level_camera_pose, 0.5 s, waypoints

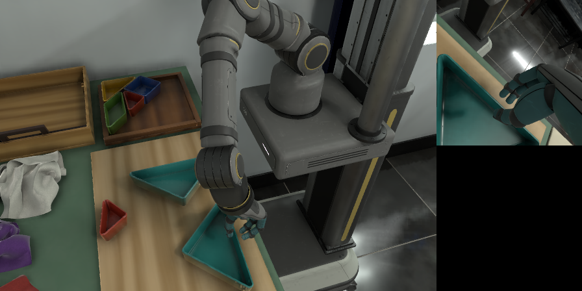R 35 645 431, -31 95 -8, 92 32 24, 18, tips 13 24 105, 20 54 106, 5 54 105. Base. Camera 1486, 0 69 73, 100 0 0
R509661358469595492592532524018t500500500i500500500m500500500 B500500500

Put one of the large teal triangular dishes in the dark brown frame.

R509667358
